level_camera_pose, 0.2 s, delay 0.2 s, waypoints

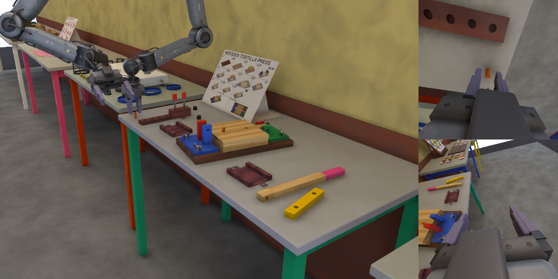R -313 356 1240, 49 46 -74, -84 1 -55, 94. L -349 550 1691, 1 100 0, -84 1 -55, 32. Base. Camera 1407, 0 38 92, 100 0 0
R422589560549546426416501445094 L413637673501600500416501445032 B500500500

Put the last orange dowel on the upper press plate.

L413639673499600500416500445000
